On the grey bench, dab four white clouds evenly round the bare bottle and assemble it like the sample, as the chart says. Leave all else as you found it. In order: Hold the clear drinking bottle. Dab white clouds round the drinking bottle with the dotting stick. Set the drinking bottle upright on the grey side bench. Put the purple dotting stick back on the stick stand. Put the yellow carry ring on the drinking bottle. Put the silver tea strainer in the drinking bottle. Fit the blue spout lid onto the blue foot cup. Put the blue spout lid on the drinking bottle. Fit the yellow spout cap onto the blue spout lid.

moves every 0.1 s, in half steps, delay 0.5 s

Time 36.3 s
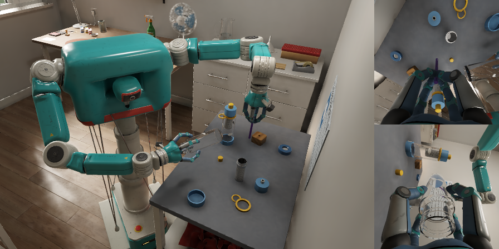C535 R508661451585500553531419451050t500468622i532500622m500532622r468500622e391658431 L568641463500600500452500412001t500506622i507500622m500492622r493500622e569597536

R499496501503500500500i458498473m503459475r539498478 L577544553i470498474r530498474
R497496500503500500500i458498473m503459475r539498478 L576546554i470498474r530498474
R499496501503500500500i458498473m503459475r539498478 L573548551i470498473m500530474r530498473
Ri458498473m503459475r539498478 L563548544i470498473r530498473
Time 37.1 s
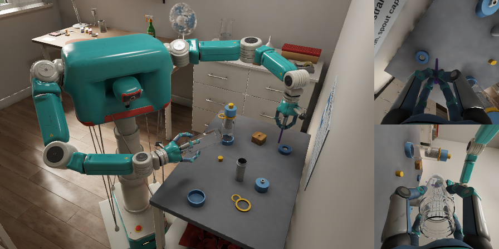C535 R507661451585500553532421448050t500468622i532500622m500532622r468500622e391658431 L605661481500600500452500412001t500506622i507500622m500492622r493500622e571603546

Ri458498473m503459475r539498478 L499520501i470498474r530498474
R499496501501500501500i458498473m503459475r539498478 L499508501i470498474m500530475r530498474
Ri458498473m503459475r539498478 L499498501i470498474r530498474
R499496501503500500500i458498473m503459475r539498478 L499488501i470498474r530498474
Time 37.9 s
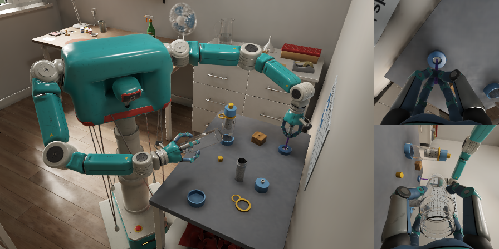C535 R507661451585500553534423446050t500468622i532500622m500532622r468500622e391657430 L614676488500600500452500412001t500506622i507500622m500492622r493500622e571609545

R499496501501500501500i458498473m503459475r539498478 L443440464i470498474r530498474
R499496501503500500500i458498473m503459475r539498478 L429442453i470498474r530498474
R499496501503500500500i458498473m503459475r539498478 L421446449i470498474r530498474
Ri458498473m503459475r539498478 L417448447i470498474r530498474
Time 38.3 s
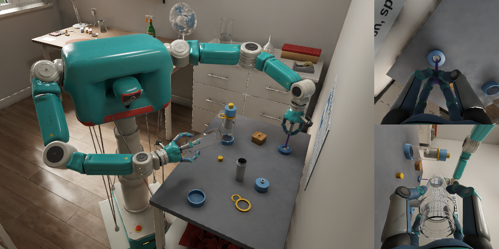C535 R508661451585500553534424445050t500468622i532500622m500532622r468500622e391657430 L613670487500600500452500412001t500506622i507500622m500492622r493500622e571606546

R499496501501500501500i458498473m503459475r539498478 L417448447i470498474r530498474
Ri458498473m503459475r539498478 L413450452i470498474r530498474
R499496501503500500500i458498473m503459475r539498478 L409452456i470498474r530498474
R500498503503500500500i458498473m503459475r539498478 L406454465i470498474r530498474e494478472
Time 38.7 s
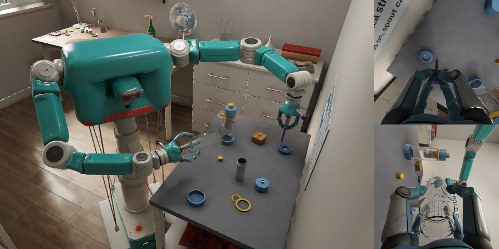C535 R508661451585500553535425444050t500468622i532500622m500532622r468500622e391657430 L601658479500600500452500412001t500506622i507500622m500492622r493500622e570601544

R500498503503500500500i458498473m503459475r539498478 L403454473i470498474r530498474
R499496501501500501500i458498473m503459475r539498478 L399458483i470498474r530498474
R499496501501500501500i458498473m503459475r539498478 L398460490i470498474r530498474
R499496501501500501500i458498473m503460475r539498478 L398460493i470498474r530498474
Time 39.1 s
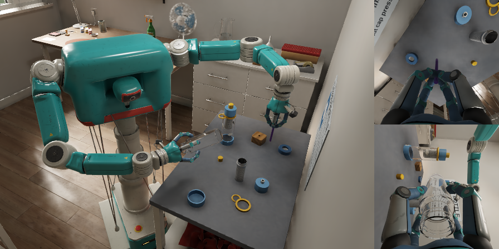C535 R508661451585500553536426443050t500468622i532500622m500532622r468500622e391657430 L582648467500600500452500412001t500506622i507500622m500492622r493500622e570598538

R499498501503500500500i458498473m503460475r539498478 L398460496i470498474r530498474
R499496501503500500500i458498473m503460475r539498478 L395462496i470498474r530498474
Ri458498473m503460475r539498478 L397462497i470498474r530498474
R499496501501500501500i458498473m503460475r539498478 L395466496i470498474r530498474
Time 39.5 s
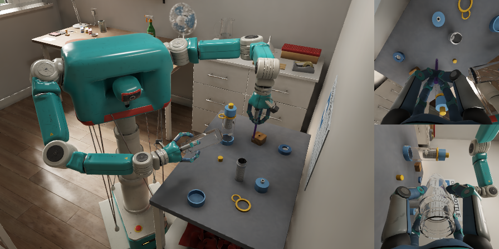C535 R508661451585500553537427442050t500468622i532500622m500532622r468500622e391656430 L561639462500600500452500412001t500506622i507500622m500492622r493500622e568594533

Ri458498474m503460476r539498478 L401472496i470498474r530498474
Ri458498474m503460476r539498478 L419488497i470498474r530498474
Ri458498473m503460475r539498478 L439504499i470498474r530498474
Ri458498473m503460475r539498478 L463516501i470498474r531498474
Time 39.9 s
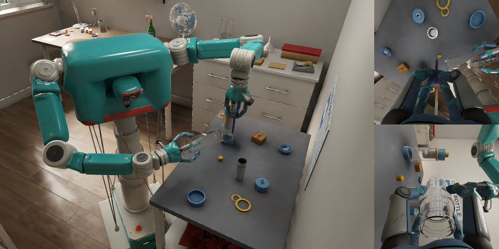C535 R508661451585500553537429441050t500468622i532500622m500532622r468500622e391657430 L539631460500600500452500412001t500506622i507500622m500492622r493500622e566591525

Ri458498473m503460475r539498478 L483522500i470498473r531498473
Ri458498474m503460476r539497478 L496522501i470498473r530498473
Ri458498474m503460476r539497478 L499520501i470498473r530498473
Ri458498473m503460475r539497478 Li470498474r530498474
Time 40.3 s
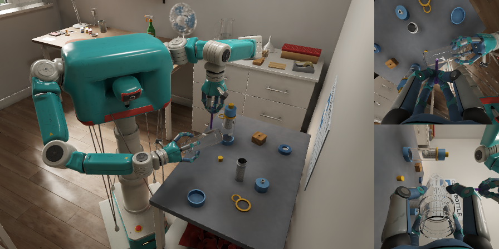C535 R507661451585500553538429440050t500468622i532500622m500532622r468500622e391656430 L520627459500600500452500412001t500506622i507500622m500492622r493500622e562590516

Rt500529487i458498474m503460476r539497478 Li470498474r530498474
R499494501501500499500i458498474m503460476r539497478 L500488503i470498474r530498474
R500494503497500497500t500530486i458498473m503460475r539497478 L500480503i470498474r531498474
R500496503480500486500i458498473m503460475r539497478 L499484501i470498474r531498474
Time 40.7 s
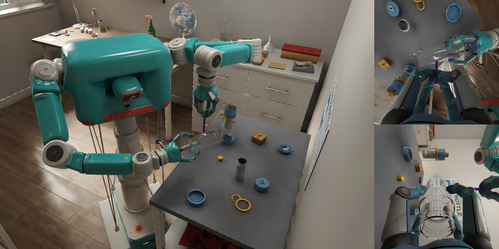C535 R508661451585500553538429440050t500468622i532500622m500532622r468500622e391656430 L517632459500600500452500412001t500506622i507500622m500492622r493500622e562592514

R499496501466500478500i458498473m503460475r539497478 L499494501i470498474r531498474
R499498501476500485500i458498474m503460476r539497478 L499508501i470498473r531498473
Ri458498474m503460476r539497478 L499516501i470498473r531498473
R499496501499500499500i458498474m503460476r539497478 Li470498474r531498473
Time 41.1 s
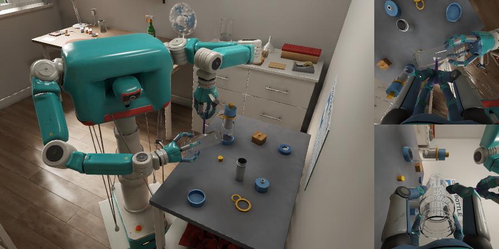C535 R508661451585500553537429440050t500468622i532500622m500532622r468500622e391656430 L517632459500600500452500412001t500506622i507500622m500492622r493500622e562591514

R499496501t500529487i458498473m503460475r539497478 Li470498474r531498473
Ri458498473m503460476r539497478 L499488504i470498474r531498473
R500494503496500496500i458498473m503460476r539497478 L499480504i470498473r531498473
R499496501480500486500t500530486i458497473m503460476r539497478 L501484501i470498473r531498473
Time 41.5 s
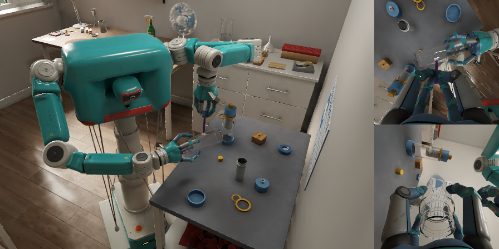C535 R508661451585500553530417453050t500468622i532500622m500532622r468500622e391657431 L517633459500600500452500412001t500506622i507500622m500492622r493500622e562592514

R499498501467500476500i458497473m503460476r539497478 L503494503i470498474r531498473
R499498501477500483500i458497473m503460476r539497478 L501508504i470498474r531498473
R500496503491500494500i458497474m503460476r539497478 L500514503i470498474r531498473
Ri458497474m503460476r539497478 L499510501i470498473r531498473
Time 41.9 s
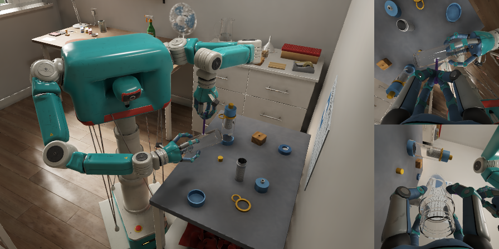C535 R508661451585500553529416454050t500468622i532500622m500532622r468500622e391657431 L517632459500600500452500412001t500506622i507500622m500492622r493500622e562591515

R499496501t500529487i458497473m503460476r539497478 Li470498473r531498473
Ri458497473m503460476r539497478 Li470498474r531498473
Ri458497473m503460476r539497478 Li470498474r531498473
Ri458497473m503460476r539497478 Li470498474r531498473
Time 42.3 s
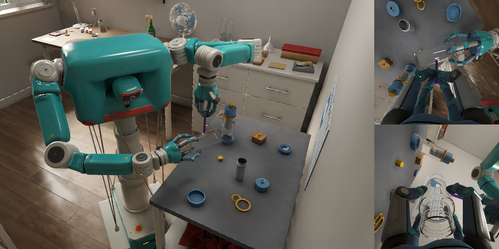C535 R508661451585500553519407469050t500468622i532500622m500532622r468500622e391659432 L517632459500600500452500412001t500506622i507500622m500492622r493500622e562592515

Ri458497473m503460476r539497478 Li470498474r531498473
Ri458497473m503460476r539497478 L500496503i470498474r531498473
Ri458497473m503460476r539497478 L500488503i470498474r531498473
Ri458497473m503460476r539497478 L501476501i470498474r531498473
Rt500530486i458497474m503460476r539497478 L510466501i470498474r531498473e499478507
